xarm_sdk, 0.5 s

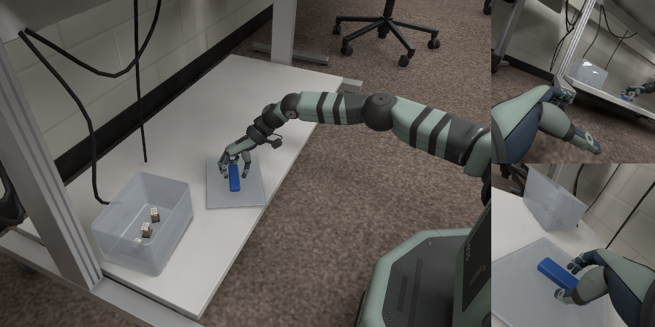R 679 -227 183, -5 33 -94, 85 51 13, 39, tips 13 13 105, 20 64 106, 5 64 105, -8 34 55. L 400 190 104, 33 -93 -14, -92 -29 -25, 81, tips 13 10 103, 18 -89 104, 3 -89 105, -11 -90 102. Camera 306 474 891, 33 -69 -64, -90 -44 0
right.set_servo_cartesian([679.0, -226.8, 182.8, 172.2, -17.7, 123.6])
right.set_gripper_position(411)
right.move_thumb(12.9, 12.6, 104.8)
right.move_index(20.0, 64.1, 105.6)
right.move_middle(5.2, 64.3, 105.2)
right.move_ring(-8.4, 33.7, 55.5)
left.set_servo_cartesian([399.6, 189.6, 104.1, -119.7, -73.3, -131.9])
left.set_gripper_position(850)
left.move_thumb(12.6, 10.3, 103.3)
left.move_index(17.8, -89.0, 104.3)
left.move_middle(3.3, -89.5, 105.3)
left.move_ring(-10.6, -90.1, 102.1)

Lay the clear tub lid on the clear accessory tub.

right.set_servo_cartesian([679.0, -226.5, 178.2, 172.1, -17.7, 123.6])
right.set_gripper_position(132)
right.move_thumb(13.0, 21.3, 104.8)
right.move_index(20.1, 53.9, 105.7)
right.move_middle(5.2, 54.3, 105.3)
right.move_ring(-8.4, 33.7, 55.6)
left.set_servo_cartesian([399.6, 189.5, 104.2, -119.5, -73.2, -132.2])
